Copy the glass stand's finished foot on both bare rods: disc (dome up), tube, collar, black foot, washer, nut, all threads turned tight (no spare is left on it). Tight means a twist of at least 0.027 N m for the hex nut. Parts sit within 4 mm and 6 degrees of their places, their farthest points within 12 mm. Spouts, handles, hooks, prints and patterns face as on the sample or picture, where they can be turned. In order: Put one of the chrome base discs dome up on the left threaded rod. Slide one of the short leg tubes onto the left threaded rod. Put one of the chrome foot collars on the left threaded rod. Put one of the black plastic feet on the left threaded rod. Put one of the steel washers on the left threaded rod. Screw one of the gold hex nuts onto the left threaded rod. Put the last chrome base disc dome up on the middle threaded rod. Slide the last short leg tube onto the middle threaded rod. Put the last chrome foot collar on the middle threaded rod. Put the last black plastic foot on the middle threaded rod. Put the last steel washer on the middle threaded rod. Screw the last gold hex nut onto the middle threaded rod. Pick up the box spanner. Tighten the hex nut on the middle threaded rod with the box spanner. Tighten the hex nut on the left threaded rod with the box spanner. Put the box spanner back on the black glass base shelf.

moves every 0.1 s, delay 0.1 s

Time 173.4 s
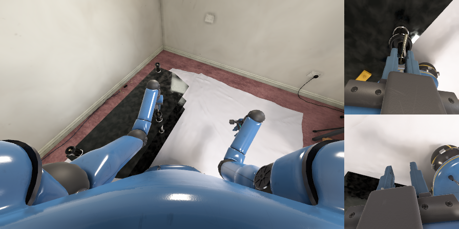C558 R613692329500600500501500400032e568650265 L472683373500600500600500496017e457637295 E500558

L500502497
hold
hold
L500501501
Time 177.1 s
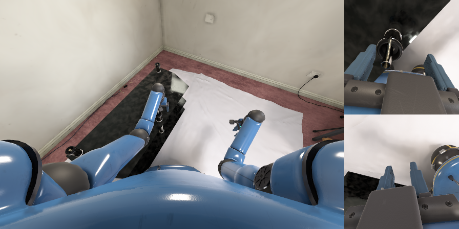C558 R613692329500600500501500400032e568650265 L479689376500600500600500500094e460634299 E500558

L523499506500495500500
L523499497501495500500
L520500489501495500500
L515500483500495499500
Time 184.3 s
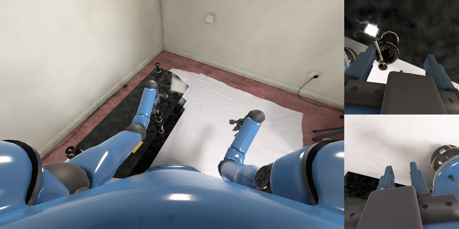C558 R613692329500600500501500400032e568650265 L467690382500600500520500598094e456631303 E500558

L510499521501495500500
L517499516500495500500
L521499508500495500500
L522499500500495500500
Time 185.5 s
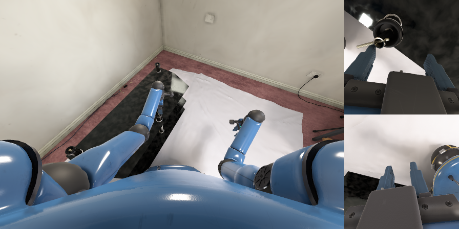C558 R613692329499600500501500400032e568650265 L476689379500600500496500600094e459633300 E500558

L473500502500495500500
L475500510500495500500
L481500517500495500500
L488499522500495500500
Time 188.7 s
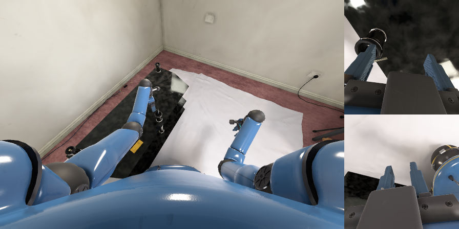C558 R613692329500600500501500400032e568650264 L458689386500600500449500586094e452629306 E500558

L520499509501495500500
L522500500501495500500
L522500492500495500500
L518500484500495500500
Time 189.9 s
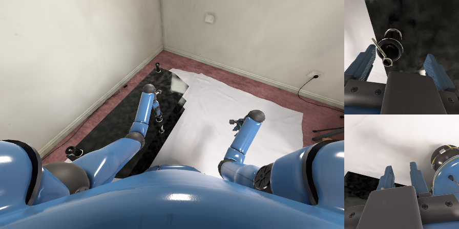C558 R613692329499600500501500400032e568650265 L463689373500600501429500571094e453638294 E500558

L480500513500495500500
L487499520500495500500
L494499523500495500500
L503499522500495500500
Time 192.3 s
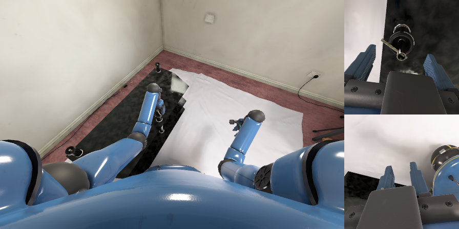C558 R613692329500600500501500400032e568650264 L472686372500600500411499546094e457638293 E500559

L500500500500500500460
L500500500500500500469
hold
hold
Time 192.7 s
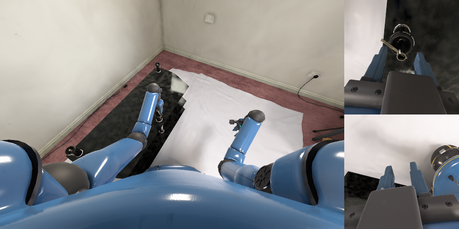C558 R613692329500600500501500400032e568650264 L472686372500600500411499546054e457638294 E500558

hold
hold
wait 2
L500500500500503500500
L500501500500505500471
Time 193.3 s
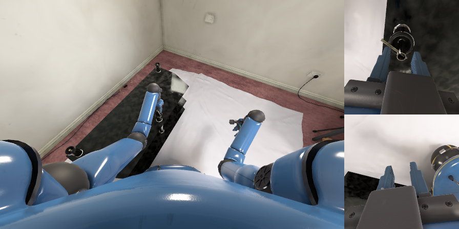C558 R613692329500600500501500400032e568650264 L472686372500600500411499546042e457638294 E500558

L500501500500504500500
hold
hold
hold
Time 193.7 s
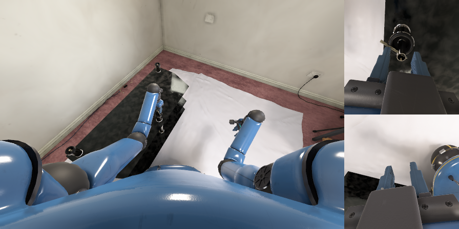C558 R613692329500600500501500400032e568650264 L472687372500600500414499551042e457638294 E500558

hold
hold
hold
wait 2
L500500500500522500500
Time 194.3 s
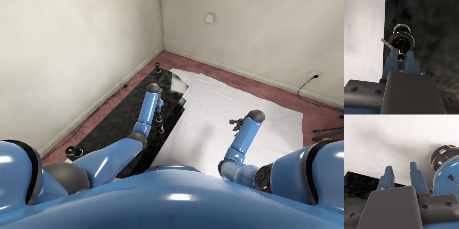C558 R613692329500600500501500400032e568650264 L472687372500600500414499551017e457638294 E500558

L500500500500545500500
L500500500500552500500
L500500500500552500500
L500500500500552500500
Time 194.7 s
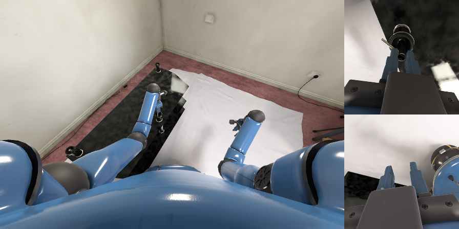C558 R613692329500600500501500400032e568650265 L472687372500600500461500592017e457638294 E500558

L500500500500552500500
L500500500500552500500
L500500500500552500500
L500500500500553500500
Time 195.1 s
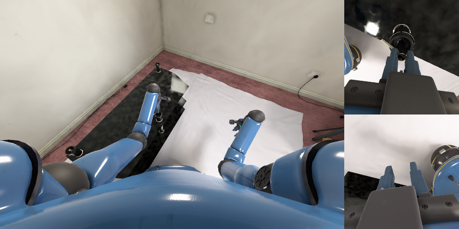C558 R613692329500600500501500400032e568650265 L472687372500600500539500592017e457638294 E500558

L500500500500549500500
L500499501500530500500
L500499501500511500500
hold
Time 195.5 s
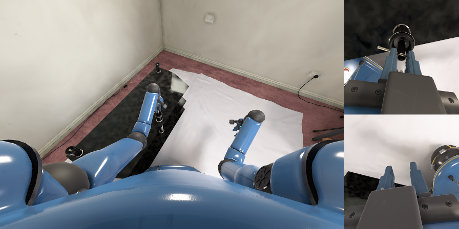C558 R613692329500600500501500400032e568650265 L472687372500600500582500558019e457638294 E500558

L500499500501500500493
L500499500501500500504
hold
hold
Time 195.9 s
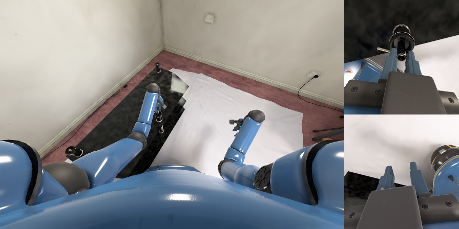C558 R613692329500600500501500400032e568650264 L472687372500600500583500556019e457638294 E500558

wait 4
L501494500500496500490
L501489500500492500500
L500486500500494500500
L500486500
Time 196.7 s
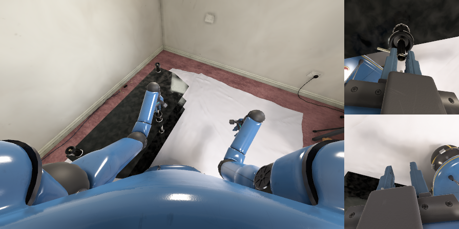C558 R613692329500600500501500400032e568650265 L472684372500600500578500562019e457638294 E500558

L500490500
hold
hold
hold
hold
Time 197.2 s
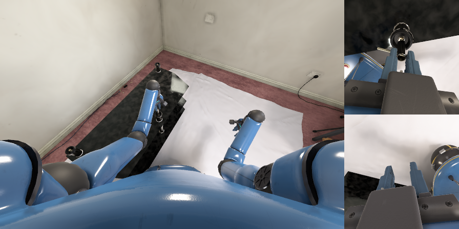C558 R613692329500600500501500400032e568650264 L472680372500600500578500563019e457637295 E500558

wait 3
L499500500
hold
L500500500
hold
hold
L493500498
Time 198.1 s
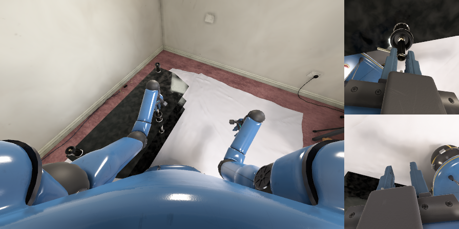C558 R613692329500600500501500400032e568650264 L472681372500600500578500563019e457637295 E500558

L483500495
L472499492500499500500
L463499490
L456500487500499500500
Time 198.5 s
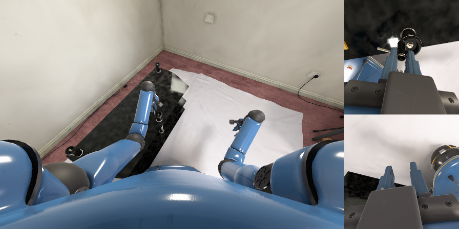C558 R613692329499600500501500400032e568650264 L463680369500600500578500563019e454639292 E500558

L452500486500499500500
L451500485500499500500
L451500484500498500500
L452500484
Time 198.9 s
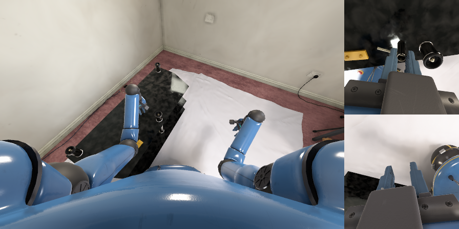C558 R613692329499600500501500400032e568650264 L441681363501600501576499565019e446643286 E500558

L453499484499499501500
L452499482499498501500
L452499482
L453500481500499500500
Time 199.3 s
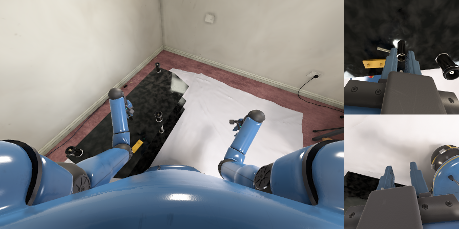C558 R613692329499600500501500400032e568650265 L417680354500600500575499567019e437645280 E500559

L453500480500499501500
L453500480500498501500
L454499480
L454499479500499500500
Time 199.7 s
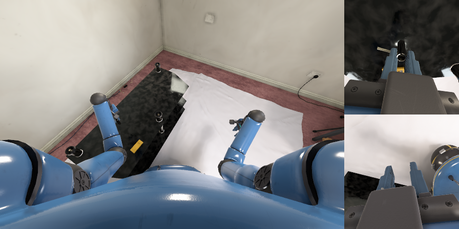C558 R613692329499600500501500400032e568650265 L399680346500600501573499568019e432646277 E500558

L454499478500499500500
L455500477500498501500
L455500477
L455499476
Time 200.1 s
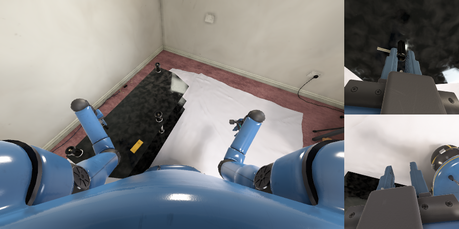C558 R613692329499600500501500400032e568650265 L378680335500600501572499570019e425645274 E500558

L456499476500499500500
L456499475500498500500
L456500474499498500500
L456499474
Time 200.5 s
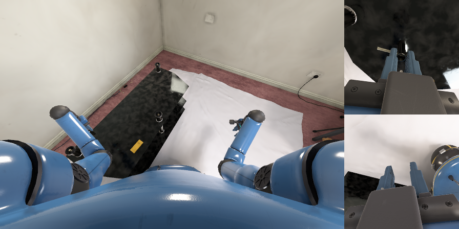C558 R613692329499600500501500400032e568650265 L358680324501600501571499571019e417643273 E500558

L457499473500499501500
L458499472500498501500
L459499472
L461500473500499501500
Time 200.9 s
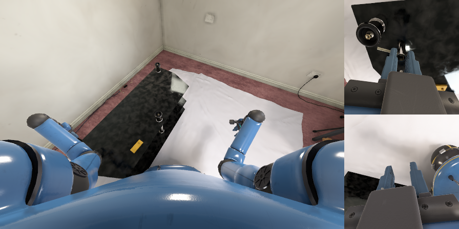C558 R613692329499600500501500400032e568650265 L339680312500600500569499572019e407639271 E500558

L465500475500499501500
L473499481500499500500
L482499488500499500500
L491499494
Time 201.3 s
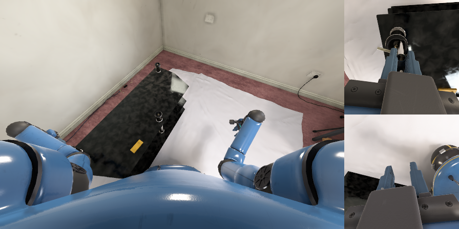C558 R613692329500600500501500400032e568650265 L326680302501600501568499573019e397635268 E500558

hold
hold
hold
hold
L505501496500498500500
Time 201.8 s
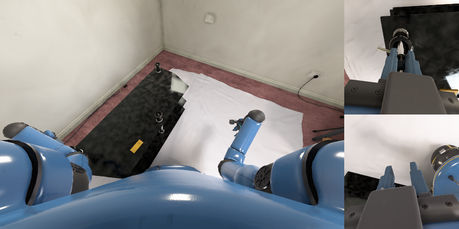C558 R613692329500600500501500400032e568650265 L324680301500600500568500574019e396634268 E500558

L510502491500497500500
L509503492500497500500
L506505495500497500500
L503504498
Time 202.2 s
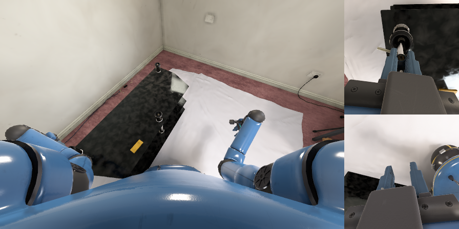C558 R613692329500600500501500400032e568650265 L328682298500600501564500577019e399637266 E500558

hold
hold
hold
L500501500
L500502500
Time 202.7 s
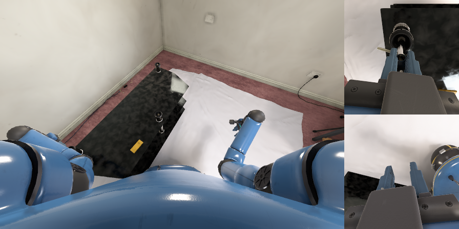C558 R613692329500600500501500400032e568650265 L328682298500600500564500577019e400637265 E500558

L500503499
hold
L500502500
hold
